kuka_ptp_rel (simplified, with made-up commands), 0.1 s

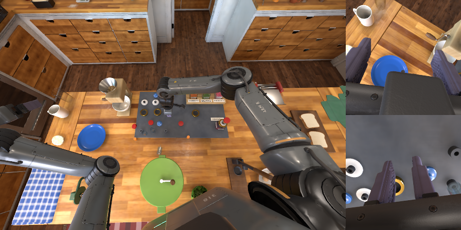R joints 76 20 -104 78 -71 -9 82, 498 -120 1029, -1 -4 -100, -92 40 -1, 28. L joints 41 -3 32 107 0 -102 -32, 613 440 1362, 71 0 -70, 0 -100 0, 94. Torso joints 661. Base. Head -23 69. Camera 211 -22 1768, 33 -14 -93, -40 -92 0

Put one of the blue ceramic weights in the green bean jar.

R: PTP_REL {A1 -0.18, A2 -3.00, A3 -0.80, A4 -1.82, A5 0.77, A6 0.61, A7 1.27}
L: PTP_REL {A1 0.13, A2 0.09, A3 -0.07, A4 -0.02, A5 0.01, A6 -0.14, A7 0.07}
SET_torso({t1 -1.3})
